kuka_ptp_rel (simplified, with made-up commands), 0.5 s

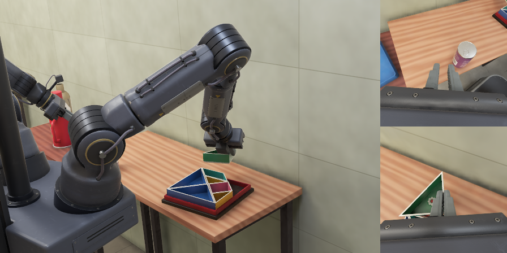R joints 31 50 27 108 37 -18 95, 579 -203 774, 64 21 -74, 31 -95 0, 2. L joints 79 29 46 121 26 21 71, 421 319 838, 54 -45 -71, -64 -77 0, 16. Torso joints 453. Camera -597 -1005 1375, 73 59 -34, 61 -79 -7

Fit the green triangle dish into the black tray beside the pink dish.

R: PTP_REL {A1 3.57, A2 -2.14, A3 -4.75, A4 -6.27, A5 -8.17, A6 25.43, A7 -10.27}
R: GRIP(0.0)
